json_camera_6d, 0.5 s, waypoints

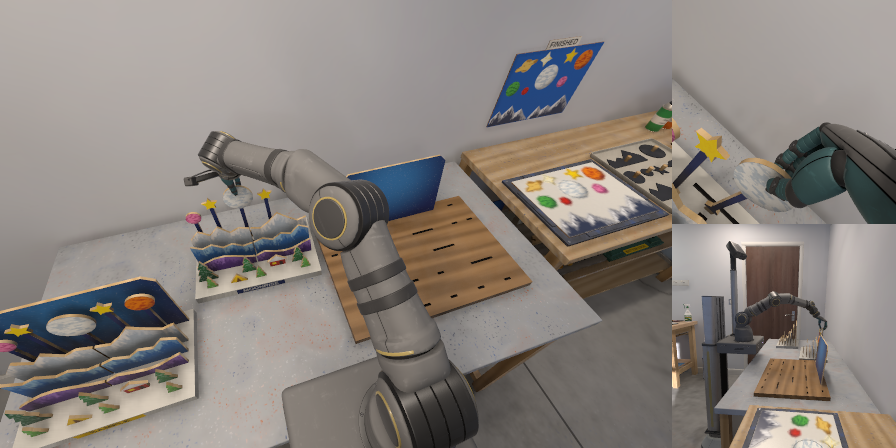R -261 -88 788, -1 65 76, -26 -73 63, 2, tips 13 33 104, 18 46 105, 3 47 105. Base. Head -18 49. Camera 760, 0 -66 -75
{"arm": {"position": [-0.261, -0.088, 0.788], "rotation": [-0.964, 0.197, -0.177, -0.264, -0.732, 0.628], "gripper": 0.002, "thumb": [0.013, 0.033, 0.104], "index": [0.018, 0.046, 0.105], "middle": [0.003, 0.047, 0.105]}, "base": [0.000, 0.000, 0.000], "head": [-0.314, 0.855]}

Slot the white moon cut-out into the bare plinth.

{"arm": {"position": [-0.258, -0.075, 0.783], "rotation": [-0.969, 0.193, -0.156, -0.248, -0.745, 0.620], "gripper": 0.000, "thumb": [0.014, 0.043, 0.100], "index": [0.018, 0.039, 0.102], "middle": [0.003, 0.043, 0.103]}, "base": [0.000, 0.000, 0.000], "head": [-0.314, 0.854]}
